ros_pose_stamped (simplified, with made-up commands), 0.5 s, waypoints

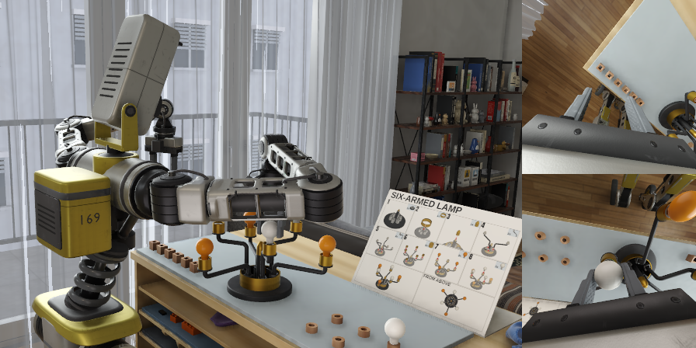R 353 -192 215, 0 0 -100, -33 94 1, 44. L 391 349 267, 0 0 -100, 43 -90 0, 60. Base. Camera -585 -1176 613, 66 73 -18, 74 -67 3
right_pose: {position: {x: 0.3527, y: -0.1924, z: 0.2154}, orientation: {x: 0.169, y: -0.986, z: -0.003, w: 0.002}}
right_gripper: {position: 0.0436}
left_pose: {position: {x: 0.3906, y: 0.3495, z: 0.2673}, orientation: {x: -0.975, y: -0.222, z: -0.001, w: 0.002}}
left_gripper: {position: 0.0601}
base: {forward: 0.0000, left: 0.0000, turn_left: 0.000}

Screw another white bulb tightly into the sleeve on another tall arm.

right_pose: {position: {x: 0.3527, y: -0.1918, z: 0.2143}, orientation: {x: -0.371, y: -0.928, z: -0.003, w: 0.003}}
right_gripper: {position: 0.0416}
left_pose: {position: {x: 0.3907, y: 0.3493, z: 0.2674}, orientation: {x: -0.975, y: -0.221, z: -0.001, w: 0.002}}
base: {forward: 0.0000, left: -0.0001, turn_left: 0.000}
